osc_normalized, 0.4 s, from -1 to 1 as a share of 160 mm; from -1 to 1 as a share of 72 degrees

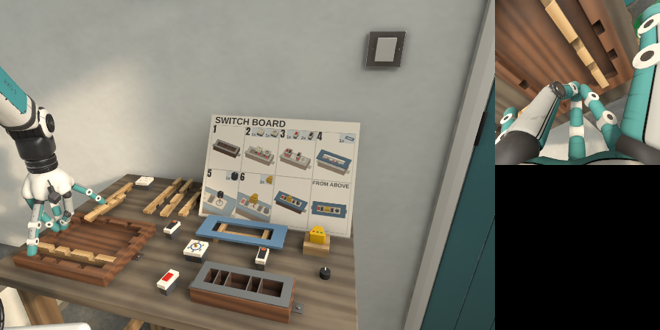R 482 97 70, 0 1 -100, 33 94 1, 0, tips 0 -6 147, 106 -34 135, 6 5 150, -6 5 151, -106 -34 135. Base. Camera -176 -328 497, 91 -5 -40, -6 -100 -2

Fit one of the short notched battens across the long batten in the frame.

[0.337, -0.174, 0.110, 0.165, 0.004, 0.033, 0.62, 0.000, -0.120, 0.008, 0.037, -0.013, -0.030, 0.082, 0.113, 0.012, -0.077, 0.107, -0.005, -0.043, -0.014, -0.036, 0.000, 0.000, 0.000]
